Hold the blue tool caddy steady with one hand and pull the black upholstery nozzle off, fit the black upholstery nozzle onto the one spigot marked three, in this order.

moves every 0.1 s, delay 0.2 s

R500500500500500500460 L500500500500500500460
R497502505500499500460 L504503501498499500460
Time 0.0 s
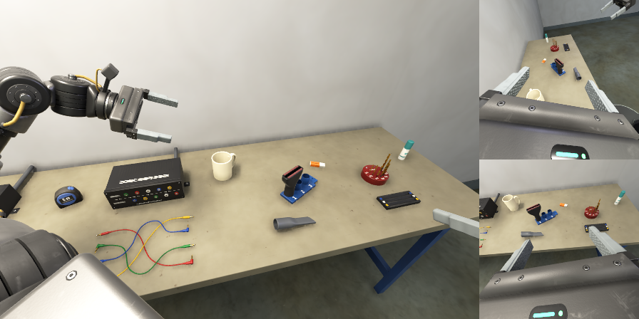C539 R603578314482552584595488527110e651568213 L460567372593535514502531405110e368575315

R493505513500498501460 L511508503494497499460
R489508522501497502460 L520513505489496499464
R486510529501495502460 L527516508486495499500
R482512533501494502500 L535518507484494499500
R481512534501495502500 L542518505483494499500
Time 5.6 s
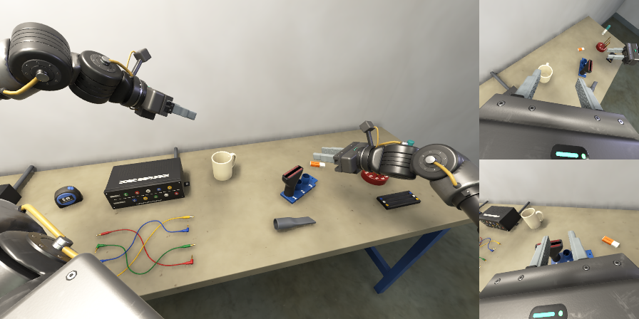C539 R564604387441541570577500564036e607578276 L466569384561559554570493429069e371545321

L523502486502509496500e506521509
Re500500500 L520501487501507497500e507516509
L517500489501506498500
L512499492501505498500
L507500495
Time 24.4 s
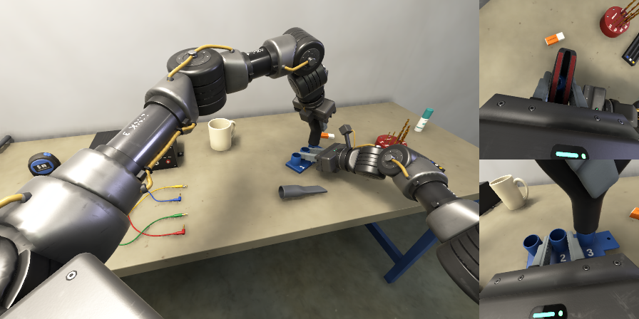C539 R555611397441538571577500564030e590576285 L566591405542583537565500424033e481537354

L500503500
hold
hold
L500504501
L500509501
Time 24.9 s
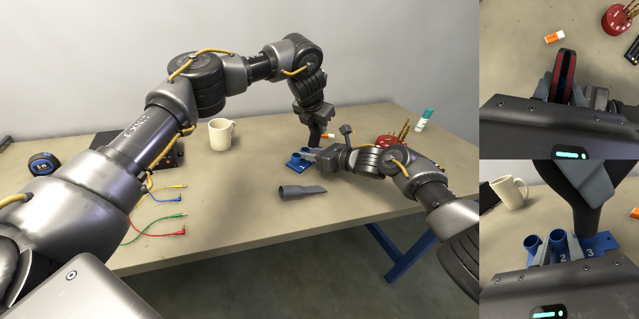C539 R555611397441538571577500564030e590576285 L566593405542583536565500424033e481538355

L500511500
L500512501
L500515501
L500516501
L499517501
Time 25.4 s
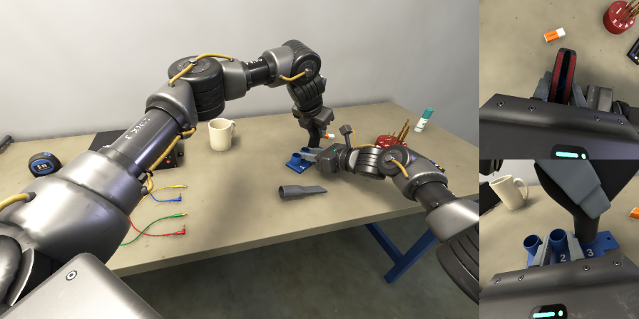C539 R555611397441538571577500564030e590576285 L566597405543583537565500424033e481540355

L499520501
L499520501
L499517502
hold
hold
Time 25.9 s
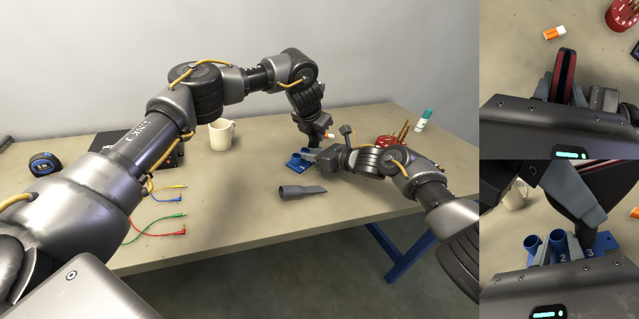C539 R555611397441538571577500564030e590575285 L566600405544582537565500424033e480543356

R501504500 L499509502
R501505500 L499506502
L499502502
R501506500 L499498502
L499495502
L499493501
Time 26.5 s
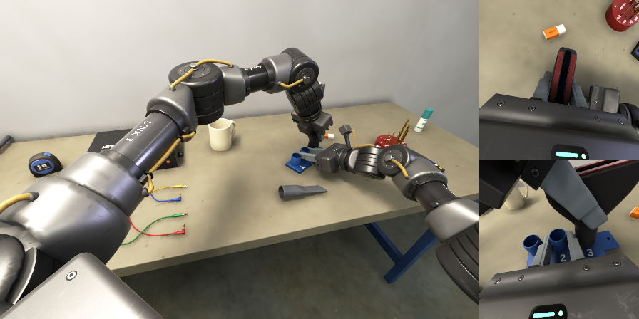C539 R555611397441538571577500564030e590576285 L566600405543582537565500424033e480543356

hold
hold
L500493500
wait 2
R501504499 L500496500
R500501500499500500510 L500500500500500500522
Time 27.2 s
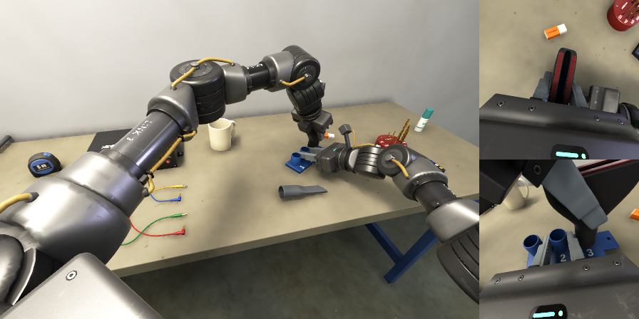C539 R555611397441538571576499565030e590576285 L566600405542583536566500424033e481542355

R500501500499500500506 L500501500
hold
hold
L500500499
hold
hold
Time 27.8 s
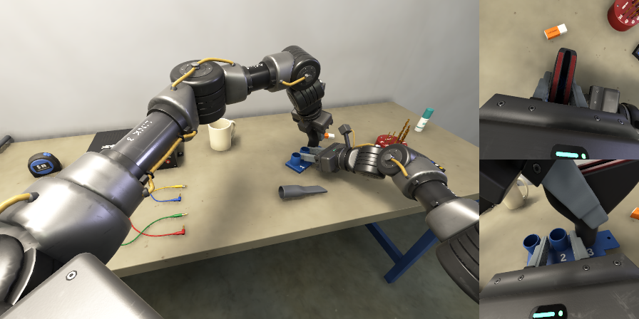C539 R555611397441538571576500565040e590575285 L566600405542583536566500425033e481542355

hold
R500499499 L499498499500500500511
R504497494 L495490496
R509494489 L491480492
R513491484 L486470487e482479502
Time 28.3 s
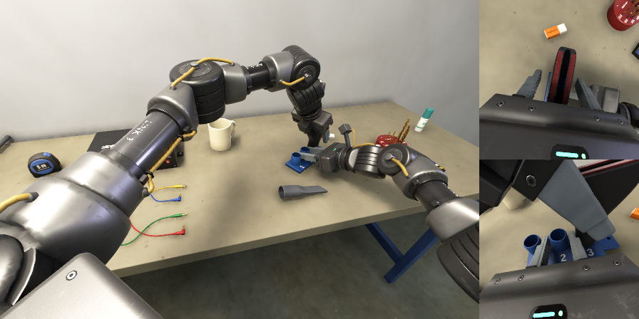C539 R555611396441538571576500564036e590575285 L566599404542583536565500424066e481542355

R514490482 L484464485
R515488481 L483460486
R514486482 L485461487
R516481481 L488467490
R517479480 L491475492e492480495
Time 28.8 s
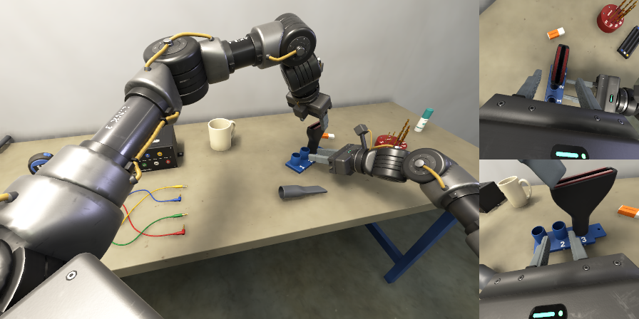C539 R562606388441539571577499564036e604580277 L558582398542583537566500425066e472532356

R515479482 L495486495
R512483486
R506491493
R502498498
hold
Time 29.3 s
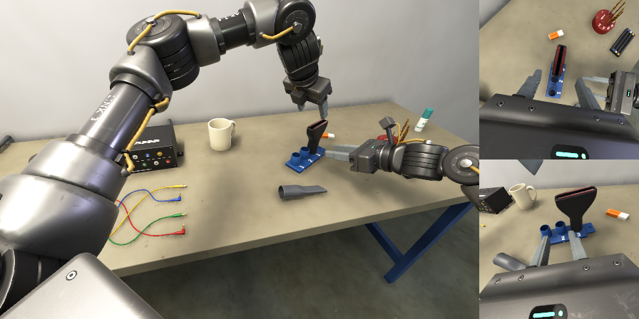C539 R569596379441538571577499564036e616579269 L555573395542583536566500424066e468524355

hold
hold
hold
hold
hold
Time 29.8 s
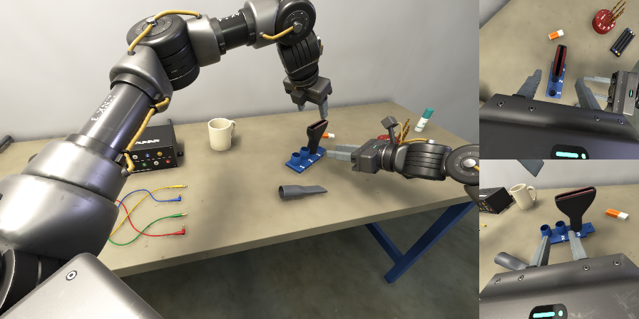C539 R570596379441538571576500564036e617579269 L555573395542583536566500424066e468524354

hold
hold
hold
hold
hold
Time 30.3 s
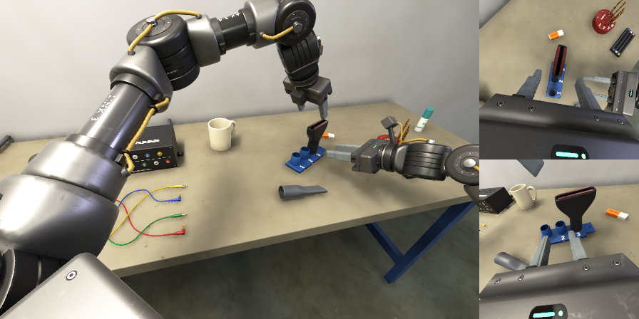C539 R569596379441538571576500564036e617578269 L555573395542583536566500424066e468524354

done
